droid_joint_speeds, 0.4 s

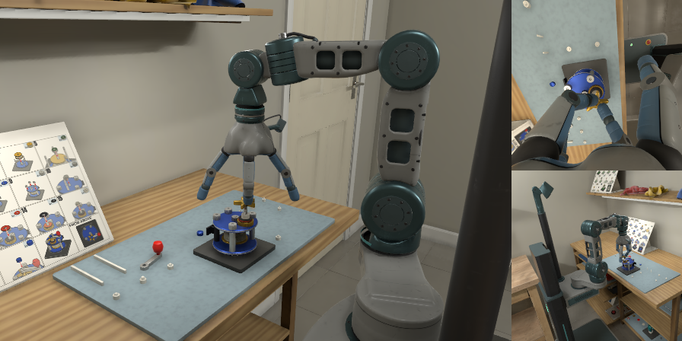R joints 64 -80 -6 110 0 76 -111, 415 -68 153, 0 0 -100, -60 80 0, 5, tips 0 -9 157, 98 0 156, 0 14 157, -97 0 156. Torso joints 521. Base. Camera -105 641 507, 55 -77 -32, -81 -58 2

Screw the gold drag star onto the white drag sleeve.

[0.01, -0.01, 0.01, 0.05, 0.00, -0.06, 0.00, 1.00, 0.000, 0.000, 0.000, -0.004, 0.000, 0.001, 0.000, 0.000, 0.000, 0.000, 0.000, 0.000, 0.000, 0.000, 0.000, 0.000]
